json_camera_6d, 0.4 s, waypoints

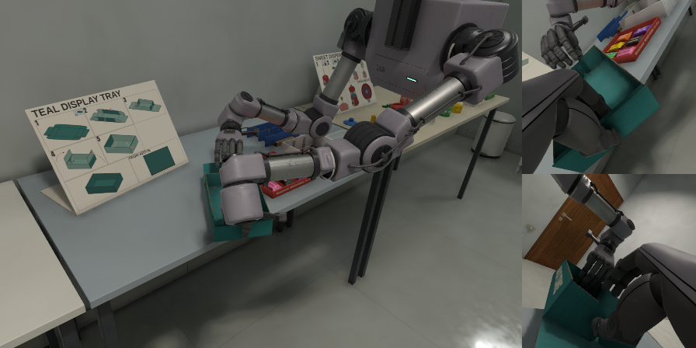R -74 -8 1048, -1 98 -19, 8 -19 -98, 38, tips 15 20 124, 23 73 125, 5 74 125, -13 73 122, -34 74 109. L -40 135 903, -6 75 66, 8 66 -74, 0, tips 15 -36 125, 21 -52 125, 5 -51 122, -11 -48 120, -29 -50 109. Base. Camera 1378, 6 -87 -49
{"right": {"position": [-0.074, -0.008, 1.048], "rotation": [0.997, 0.026, 0.076, 0.080, -0.190, -0.979], "gripper": 0.038, "thumb": [0.015, 0.020, 0.124], "index": [0.023, 0.073, 0.125], "middle": [0.005, 0.074, 0.125], "ring": [-0.013, 0.073, 0.122], "little": [-0.034, 0.074, 0.109]}, "left": {"position": [-0.040, 0.135, 0.903], "rotation": [0.996, -0.009, 0.093, 0.075, 0.664, -0.744], "gripper": 0.000, "thumb": [0.015, -0.036, 0.125], "index": [0.021, -0.052, 0.125], "middle": [0.005, -0.051, 0.122], "ring": [-0.011, -0.048, 0.120], "little": [-0.029, -0.050, 0.109]}, "base": [0.000, 0.000, 0.000]}

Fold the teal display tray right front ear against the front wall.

{"right": {"position": [-0.059, 0.016, 1.018], "rotation": [0.983, -0.034, 0.178, 0.172, -0.144, -0.975], "gripper": 0.038, "thumb": [0.015, 0.020, 0.124], "index": [0.023, 0.073, 0.125], "middle": [0.005, 0.073, 0.125], "ring": [-0.014, 0.074, 0.122], "little": [-0.034, 0.074, 0.109]}, "left": {"position": [-0.040, 0.135, 0.904], "rotation": [0.996, -0.008, 0.093, 0.075, 0.665, -0.743], "gripper": 0.000, "thumb": [0.021, -0.072, 0.108], "index": [0.019, -0.030, 0.113], "middle": [0.005, -0.042, 0.118], "ring": [-0.011, -0.044, 0.118], "little": [-0.032, -0.050, 0.108]}, "base": [0.000, 0.000, 0.000]}
